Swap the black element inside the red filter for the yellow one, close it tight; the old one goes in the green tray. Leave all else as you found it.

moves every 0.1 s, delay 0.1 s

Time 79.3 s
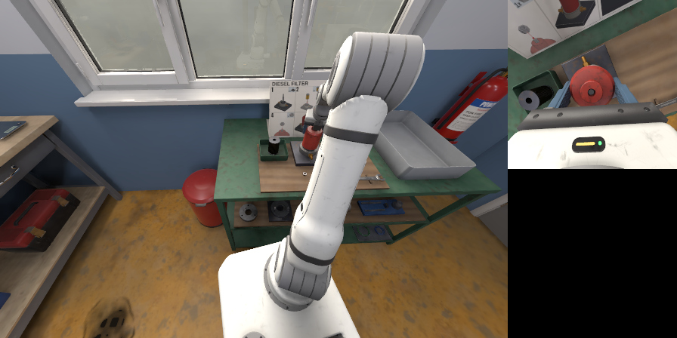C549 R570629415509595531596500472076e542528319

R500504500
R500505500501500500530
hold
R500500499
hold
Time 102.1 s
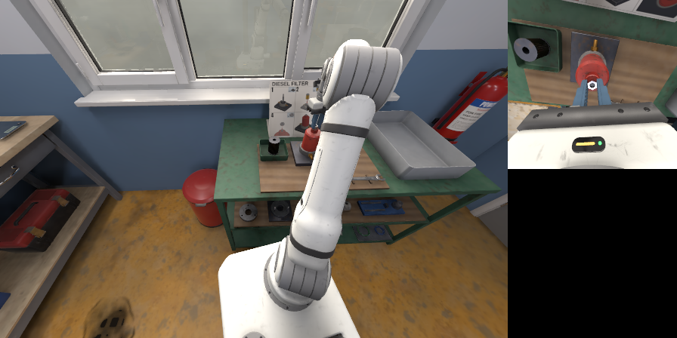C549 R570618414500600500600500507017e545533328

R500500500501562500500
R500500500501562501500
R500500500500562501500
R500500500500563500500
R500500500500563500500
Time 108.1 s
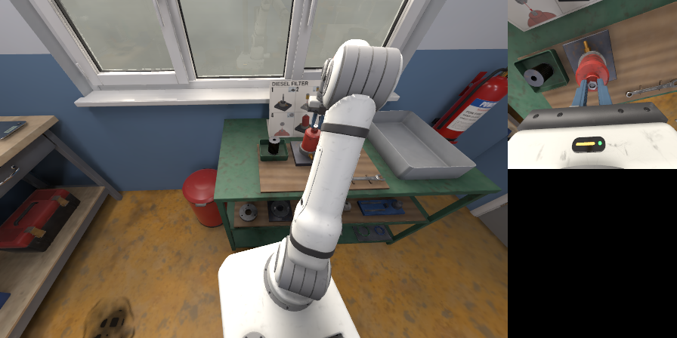C549 R570618414500600500593500464018e545533328

R500500499500562501500
R500500499500562501500
R500500499500563500500
R500500499500563500500
R500500499500562500500
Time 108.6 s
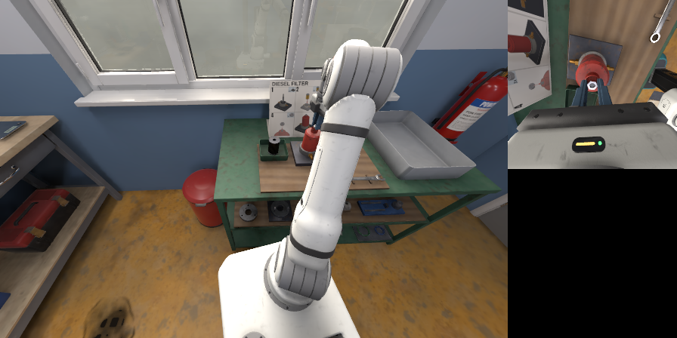C549 R570618414500600500511500401018e545533328

R500500500501562500500
R500500500501562500500
R500500500501563500500
R500500500500563500500
R500500500500562500500
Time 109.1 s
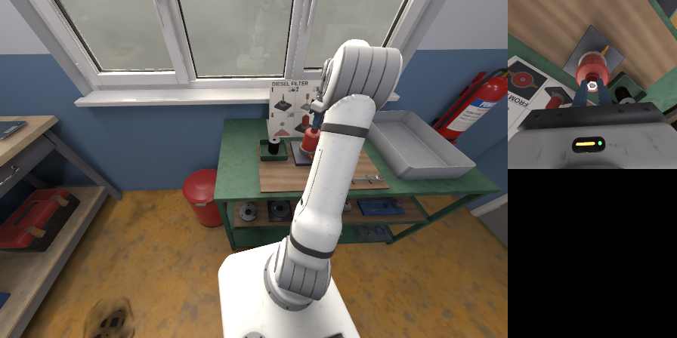C549 R570618414500600500417500445018e545533328

R500500500501562500500
R500500500501547500500
R500500500500524500500
hold
hold
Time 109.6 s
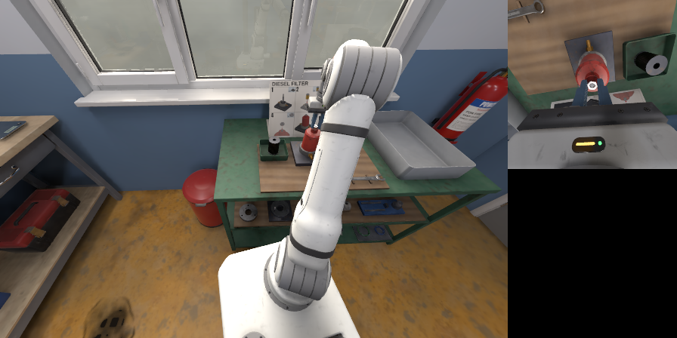C549 R570618414500600500400500506018e545533328

R500500500500500500510
R500500500500500500508
hold
hold
hold
R500499500500485500500
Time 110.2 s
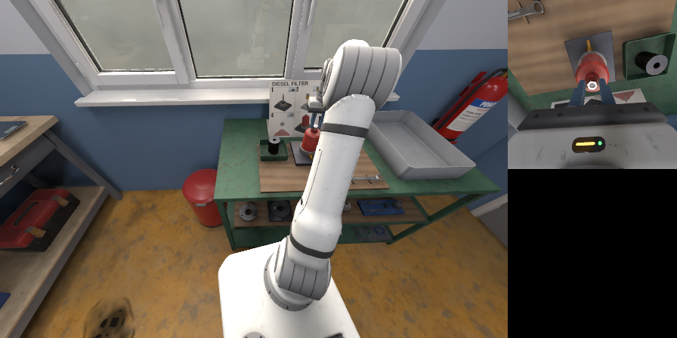C549 R570619414500600500400500506026e545533328

R500499500500461500500
R500500500500444500500
R500500499500438500500
R500500499500438500500
R500499500500438500500
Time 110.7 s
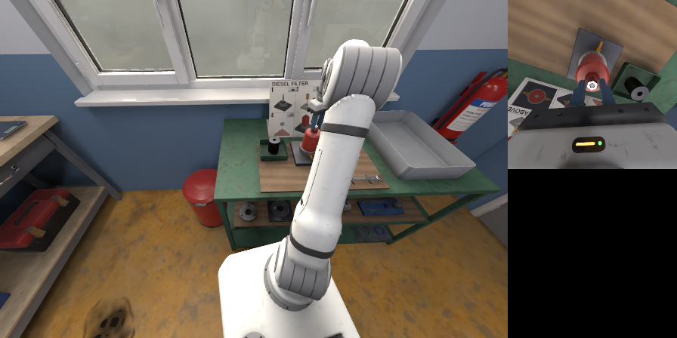C549 R570619414500600500425500434026e545533328

R500500500500438500500
R500500500499437500500
R500500500499437500500
R500500500500438500500
R500500500500438500500
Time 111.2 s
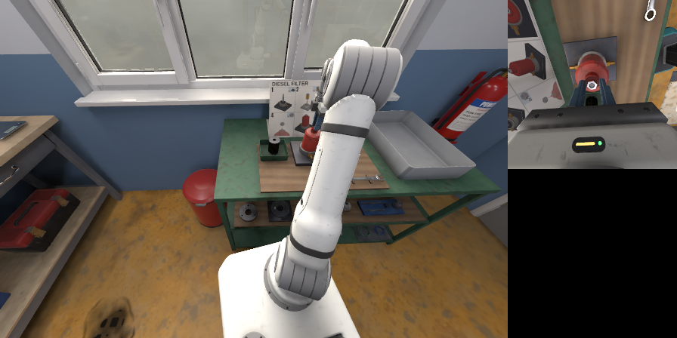C549 R570618414500600500524500403026e545533328

R500499500500438499500
R500499500500438499500
R500500500500438500500
R501500499499437500500
R500500500499437500500
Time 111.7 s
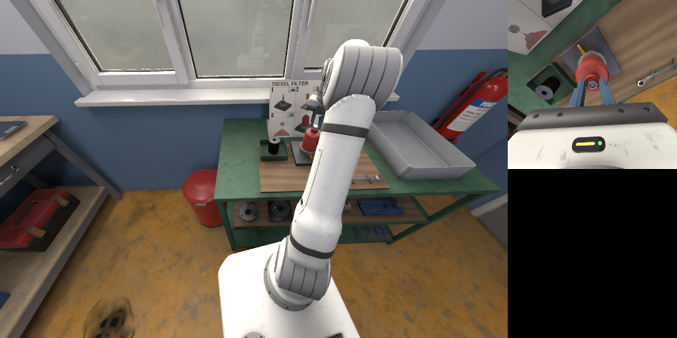C549 R570618414500600500597500475026e545533328

R500500500500438500500
R500500500500438500500
R500500500500438499500
R500500500500438499500
R500500500500438500500
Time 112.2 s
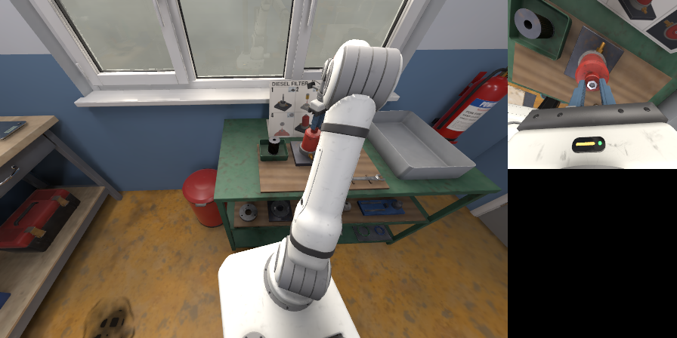C549 R570619414500600500566500575026e545533328

R501499499500437500500
R500499500500437500500
R499499500500438499487
R500500500500453499500
R500500500500476500500
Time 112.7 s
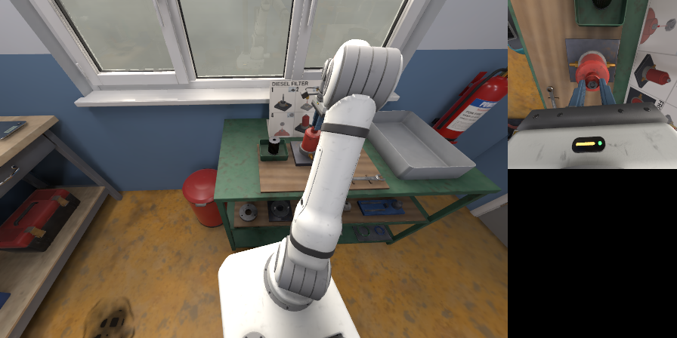C549 R570618414500600500465500594019e545533328

hold
hold
R500500500500516500493
R500500500500539500500
R500500500500556500500
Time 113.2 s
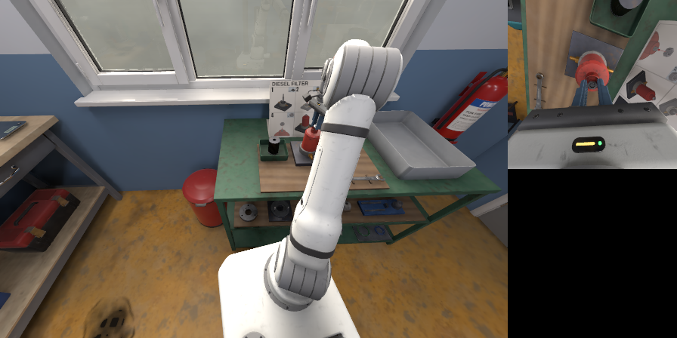C549 R570618414500600500468500595019e545533328

R500500500500561500504
R500500500500562500500
R500500500500562500500
R500500500501563500500
R500500500501563500500
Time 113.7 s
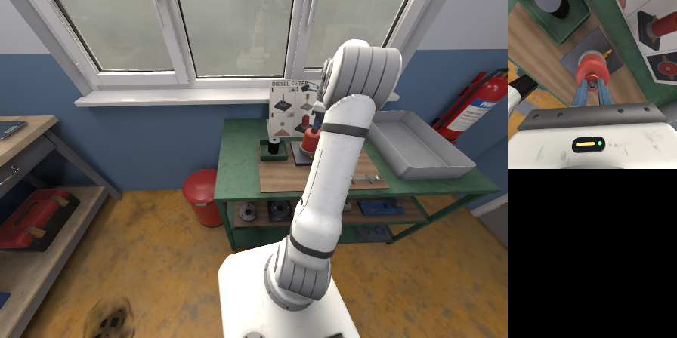C549 R570618414500600500567500574019e545533328

R500500500501562500500
R500500500500562501500
R500500500500562501500
R500500500500563501500
R500500500501562500500
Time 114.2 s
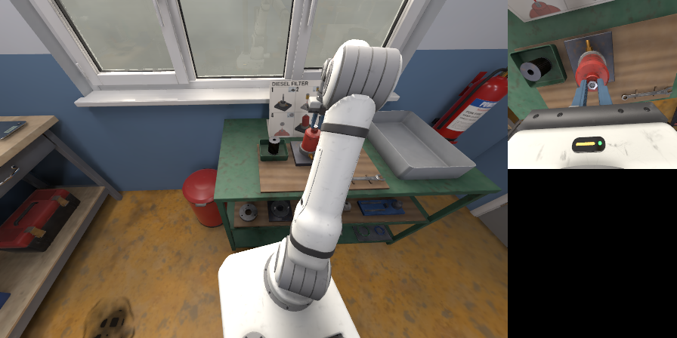C549 R570618414500600500597500474019e545534328

R500500500501562500500
R500500500501562500500
R500500500500563501500
R500500500501563501500
R500500500501562500500
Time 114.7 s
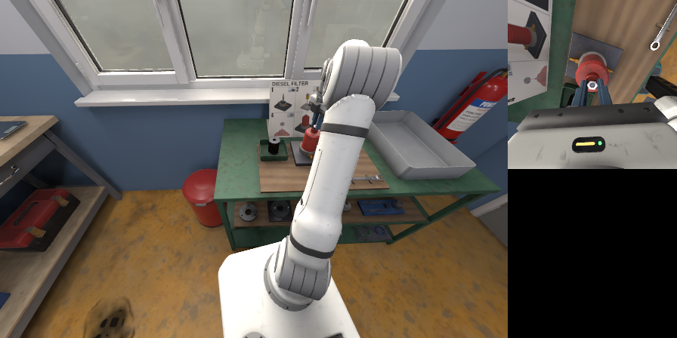C549 R570619414500600500521500402019e545533328

R500500500501562500500
R500500500500562500500
R500500500501562500500
R500500500501562500500
R500500500501563500500
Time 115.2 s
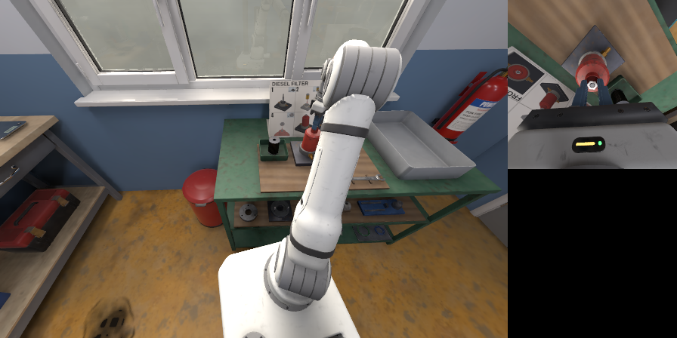C549 R570619414500600500424500435019e545533328

R500500500500563501510
R500500500500547501507
R500500500500523500500
hold
hold
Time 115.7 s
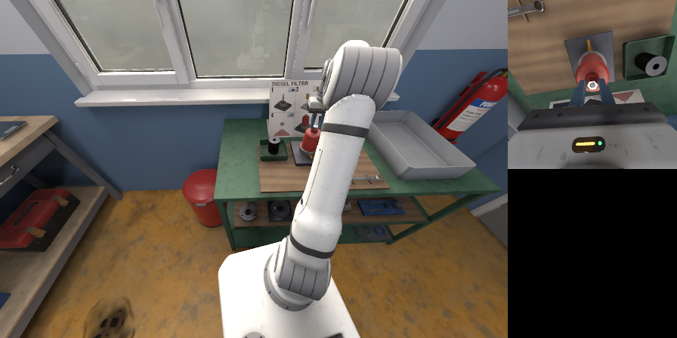C549 R570619414500600500400500506026e545534328

R500500499500485500500
R500500499500462500500
R500500500500444500500
R501500500500438500500
R500500500500438500500
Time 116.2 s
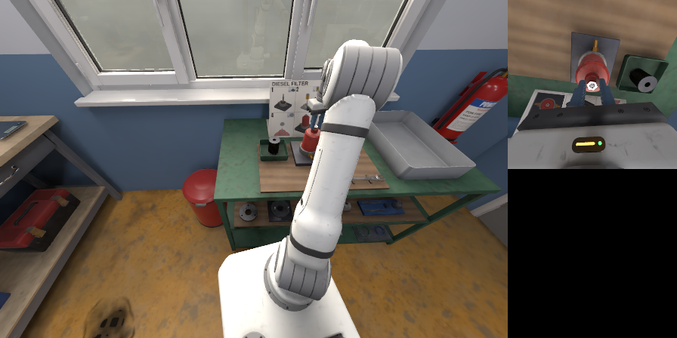C549 R570619414500600500412500452026e545533328

R500499500500438500500
R500499500500438500500
R500500500500437499500
R500500500500437499500
R500500500499438500500
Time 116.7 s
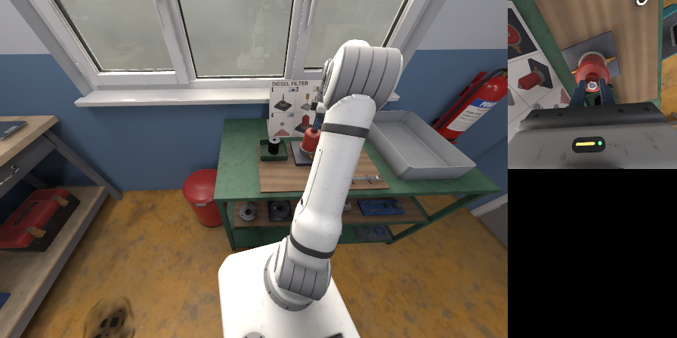C549 R570619414500600500502500400026e545533328

R500500500499438500500
R500500500500438500500
R500499499500438500500
R500499499500438500500
R500500500500437499500
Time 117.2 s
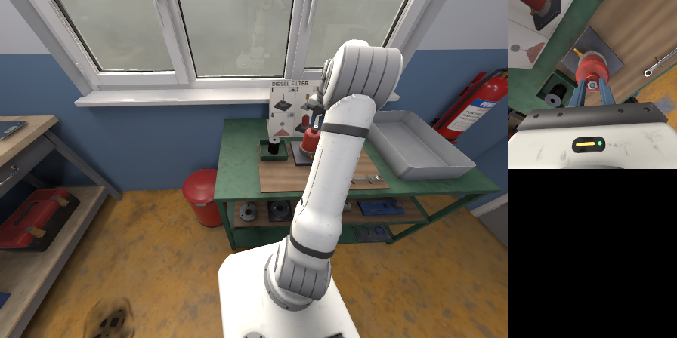C549 R570619414500600500589500455026e545533328

R500500500500437499500
R500500500499438499500
R500500500499438500500
R500500500500438500500
R500500500500438500500
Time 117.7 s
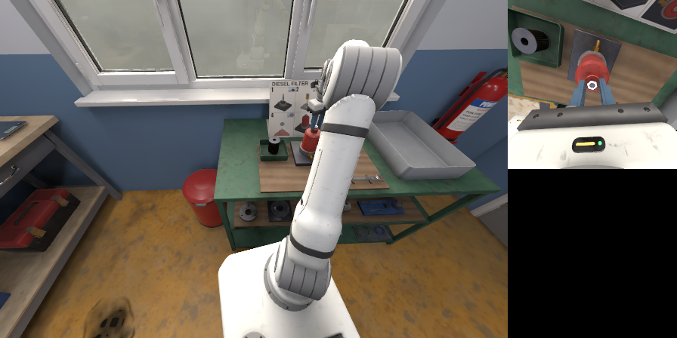C549 R570619414500600500581500559026e545533328

R500500500500438500500
R500500500500437499500
R500499500500437499500
R500499499500438500500
R500500500500453500500
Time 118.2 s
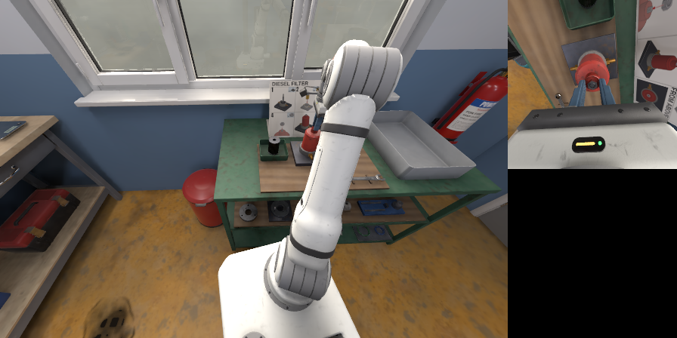C549 R570619414500600500485500599026e545533328

R501500500500476500500
hold
R500500500
hold
R500500500500501500475
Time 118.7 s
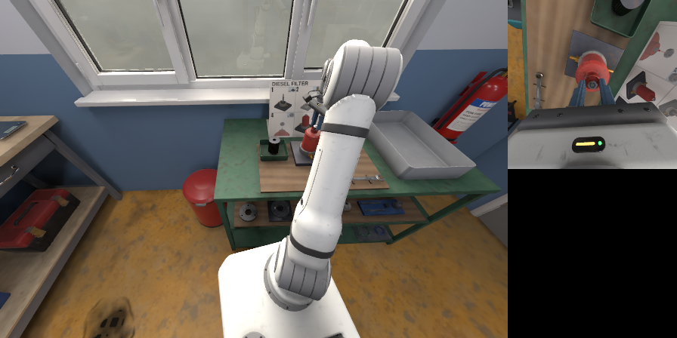C549 R570619414500600500455500589026e545533328

hold
hold
hold
R500500499500505500500
R500500499500525500500
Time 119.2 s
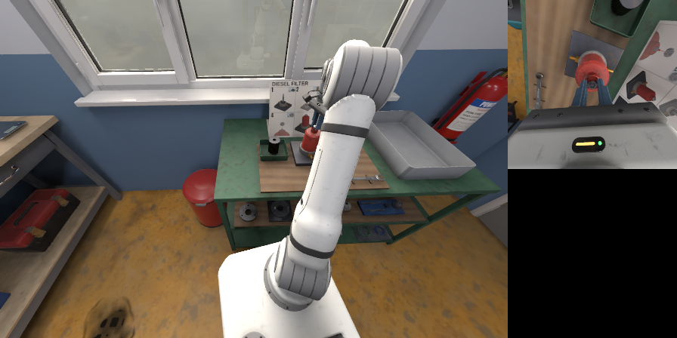C549 R570619414500600500457500590019e545533328

R500500499500546500500
R500500499500558500500
R500500500500560500500
R500500500500560500500
R500500500501560500500
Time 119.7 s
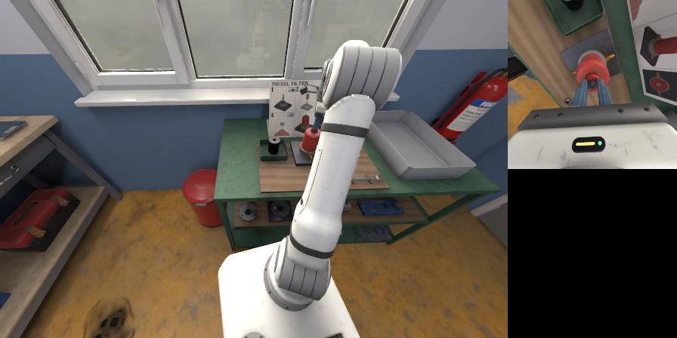C549 R570619414500600500547500588019e545534328

R500500500501559500500
R500500500501559500500
R500500500501560500500
R500500500501560500500
R500500500501560501500
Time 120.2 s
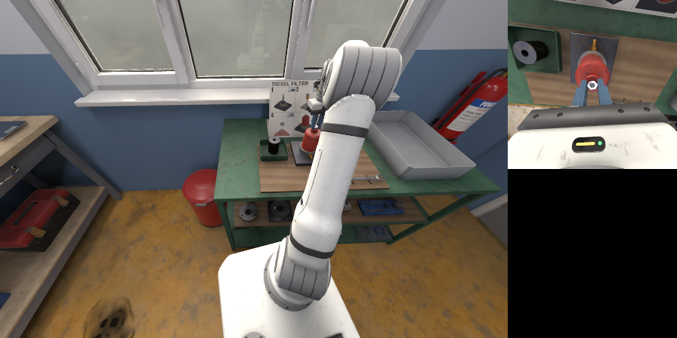C549 R570619414501600500600499504019e545533328

R500500500500560501500
R500500500500560501500
R500500500500560500500
R501500500501560500500
R501500500501560500500
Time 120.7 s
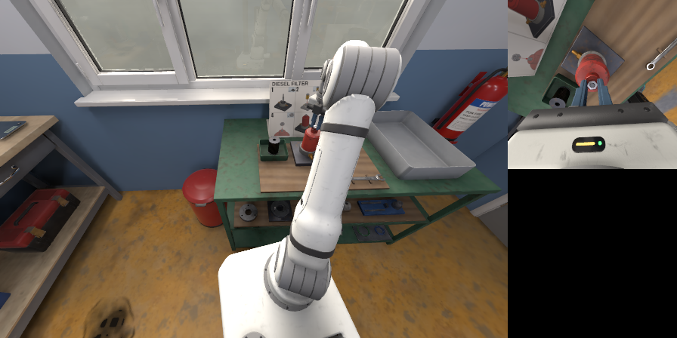C549 R570619414500600500553500415019e545534328

R501500500501560500500
R501500500501559500500
R501500500501559500500
R501500500501558500500
R501500499501552500500
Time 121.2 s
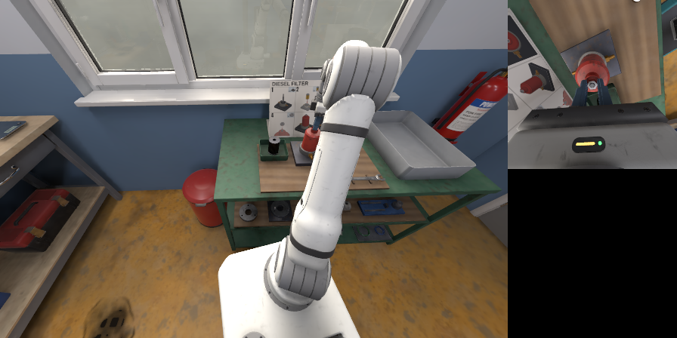C549 R570619414500600500454500411019e545534328

R501500499501543500500
R501500499500531500500
R501500499500523500500
R501500499500519500500
R500500499500518500500
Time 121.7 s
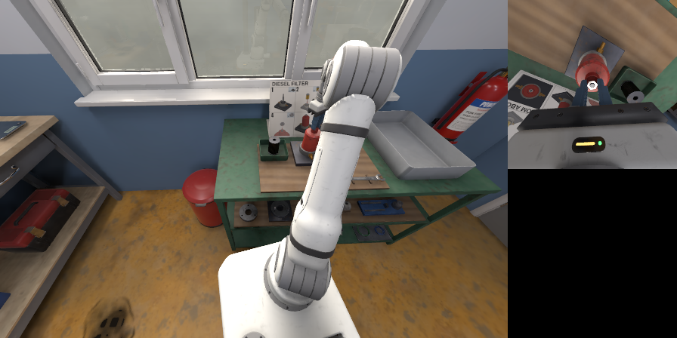C549 R570619414500600500414500448019e545534328

R500500499500518500500
R500500499500518500500
R500500499500518500500
R500500499500518500500
R500500499500518500500
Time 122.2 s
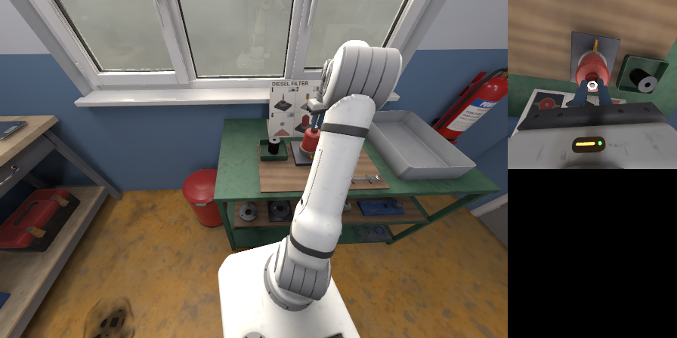C549 R570619414500600500402500478019e545534328

R500500499500517500500
R500500499500517500500
R500500499500516500500
R500500499500511500500
hold
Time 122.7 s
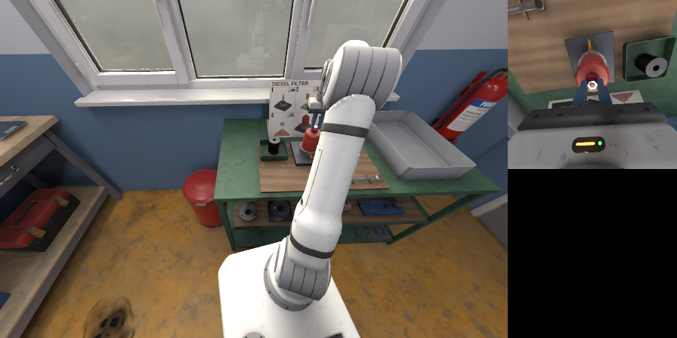C549 R570619414500600500400500505019e545533328

hold
R500500499500500500510
R500500499500500500507
hold
R500499500
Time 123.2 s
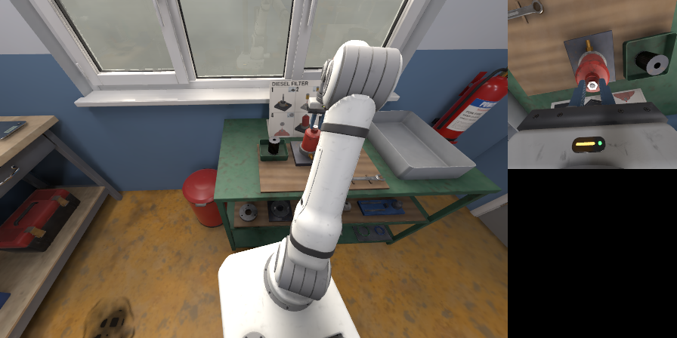C549 R570619414500600500400500506026e545533328

R500499500500499500500
R500500500500485500500
R500500500500463500500
R500500500500446500500
R500500500500441500500
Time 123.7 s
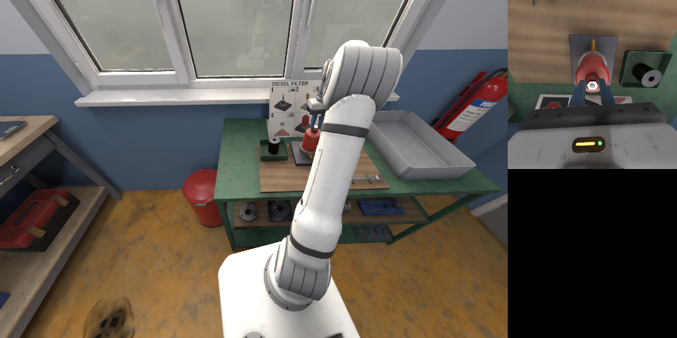C549 R570619414500600500407500464026e545533328

R500500500500440500500
R500500500499440499500
R500499500499440499500
R500499500500440500500
R500500500500440500500
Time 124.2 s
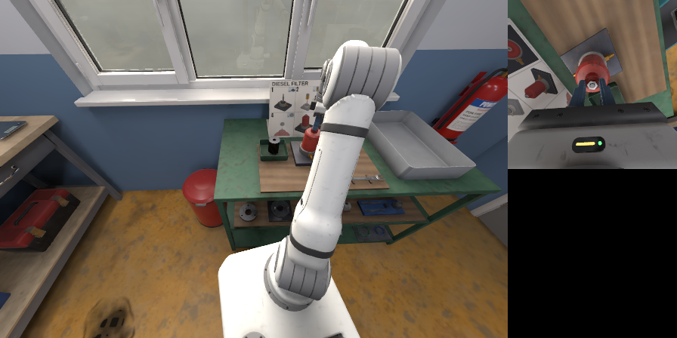C549 R570619414500600500485500401026e545533328

R500500499500441500500
R500500500499455500500
R500500500500477500500
R500500500500494500500
R500499499500500500475
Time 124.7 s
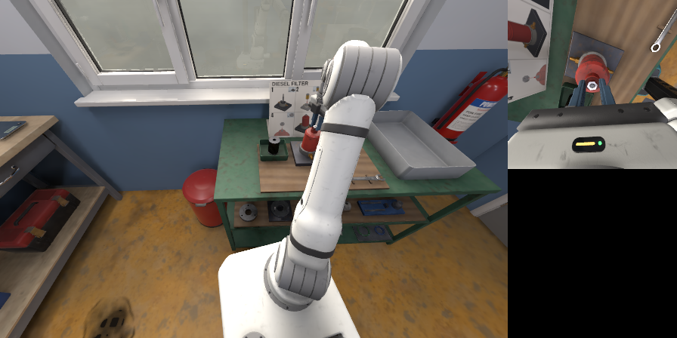C549 R570619414500600500545500411026e545533328

hold
R500500500
hold
hold
R500500500500506500500
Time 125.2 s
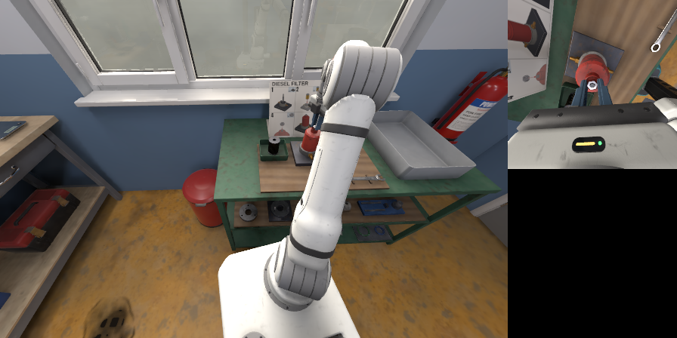C549 R570619414500600500545500411019e545533328

R500500500500516500500
R500500500500523500500
R500500500500525500500
R500500500500525500500
R500500500500525500500
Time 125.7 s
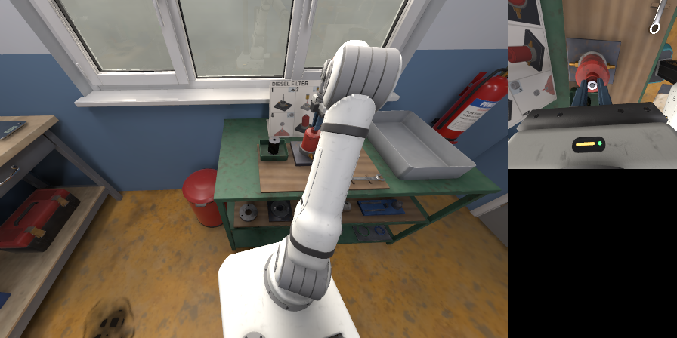C549 R570619414500600500511500401018e545534328

R500500500500525500500
R500500500500524500500
R500500500501525500500
R500500500501525500500
R500500500500522500500
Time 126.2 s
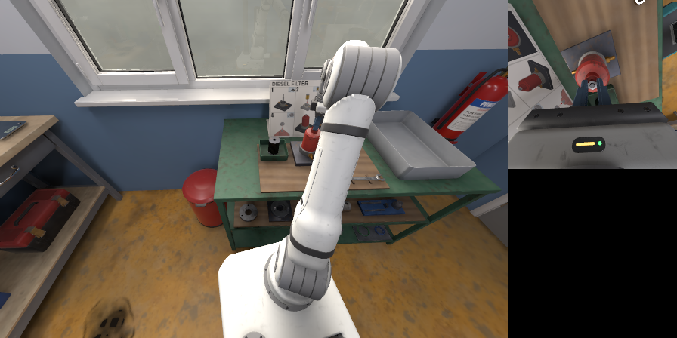C549 R570619414500600500469500405017e545533328

R500500500500495500500
hold
hold
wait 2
R500500500500500500518
hold
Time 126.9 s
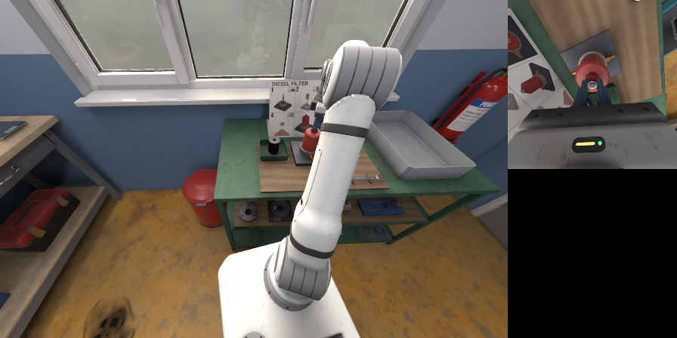C549 R570619414500600500473500404016e545533328

hold
hold
hold
hold
R502490498500496500500
R505482496500489500500
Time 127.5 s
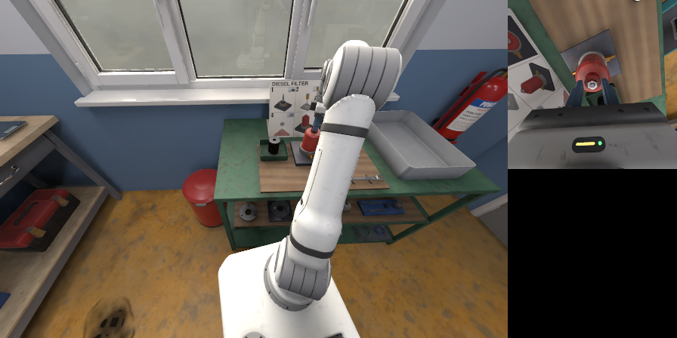C549 R570619414500600500473500404034e545533328

R513484489500477500500
R521494483500465500503
R526504479499458500500
R527508479500457500500
R527511479500456499500
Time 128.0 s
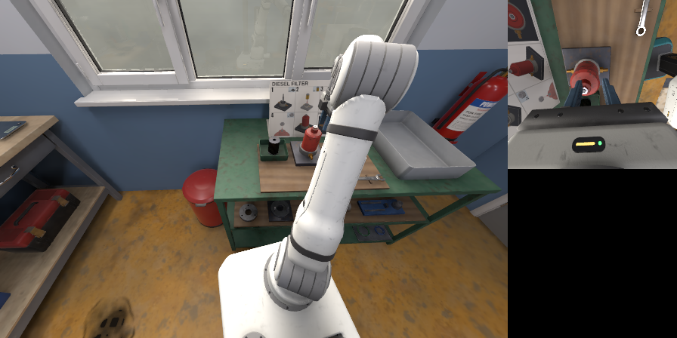C549 R579615407500600500525500403037e548531322

R526512479500456499500
R526514479499456499500
R526515480499456500504
R526516479499456500500
R526516480500456500506
